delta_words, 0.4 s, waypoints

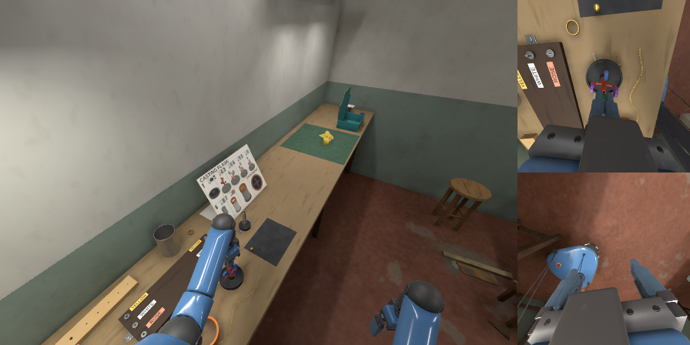R 408 790 244, 0 100 0, 100 0 -2, 94. L -117 788 471, 0 100 0, 67 0 -74, 6. Base. Camera 911, 0 60 80, 100 0 0

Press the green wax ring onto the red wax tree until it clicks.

R right 0 L down 12 tipaway 0 close 6 B500500500
